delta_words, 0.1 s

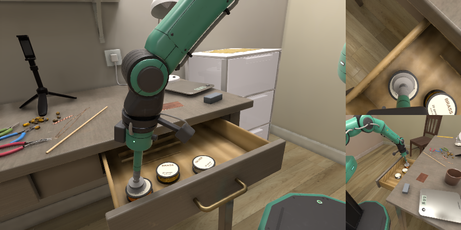R -110 313 331, -22 97 9, 25 -4 97, 40. Camera 332, -3 38 92, 100 7 0

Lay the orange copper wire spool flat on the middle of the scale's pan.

R left 2 down 8 away 2 tipaway 0 close 40
